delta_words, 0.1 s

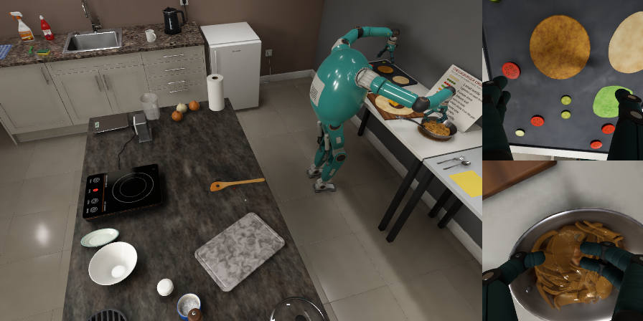R 1305 1246 1690, 0 100 1, 98 0 -19, 44, tips 0 -31 130, 12 30 130, -12 30 131. L 1224 1176 2463, 0 100 0, 37 0 -93, 126, tips 0 84 140, 12 -82 141, -12 -83 142. Base. Camera 2151, 0 69 72, 100 0 0

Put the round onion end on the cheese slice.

R down 12 tipaway 0 close 1t500500500i500500500m500500500 L right 0t500500500i500500500m500500500 B500500500
